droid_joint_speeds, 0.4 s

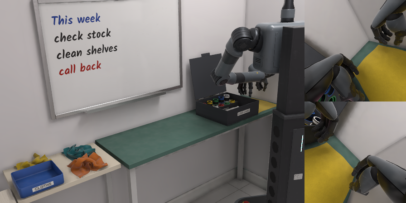R joints 17 27 -27 92 26 -57 -1, 610 -183 106, 5 -9 -99, 86 51 0, 17, tips 17 30 124, 25 64 124, 6 64 124, -14 64 121. L joints 34 18 -68 90 1 -82 90, 535 -27 110, 1 -2 -100, -97 -23 0, 47, tips 12 0 123, 25 -64 125, 6 -64 125, -14 -64 121. Torso joints 760. Base. Camera -1426 887 740, 95 -12 -30, -14 -99 -5

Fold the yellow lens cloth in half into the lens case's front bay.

[0.00, 0.00, 0.00, 0.00, 0.00, 0.00, 0.00, 0.51, -0.013, -0.074, -0.001, 0.000, 0.000, 0.000, 0.000, 0.000, 0.000, 0.000, 0.000, 0.000, 0.00, 0.00, 0.00, 0.00, 0.00, 0.00, 0.00, 0.51, 0.000, 0.000, 0.000, 0.000, 0.000, 0.000, 0.000, 0.000, 0.000, 0.000, 0.000, 0.000, 0.000, 0.000, 0.000, 0.000]
